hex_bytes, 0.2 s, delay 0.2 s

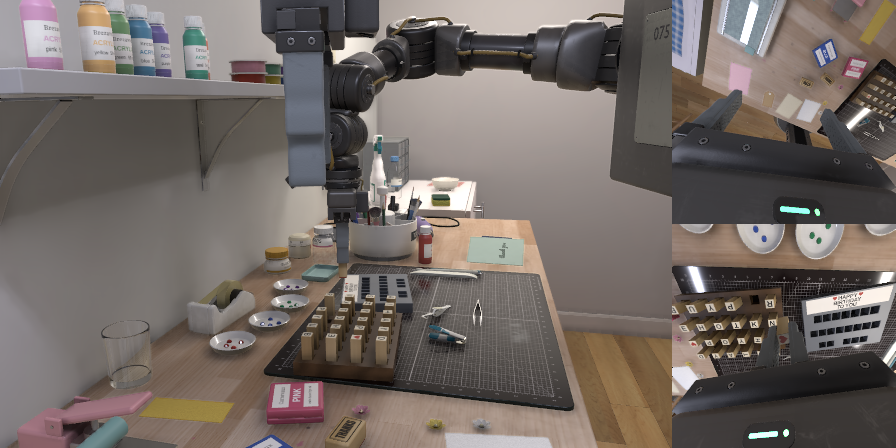R 6 262 937, 0 100 0, 2 0 100, 14. L -17 35 377, 0 100 0, 2 0 100, 110. Base. Camera 1106, 0 22 98, 100 2 0

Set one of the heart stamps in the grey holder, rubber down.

7ED92080880A810CD2E89800800800800800800000800800800
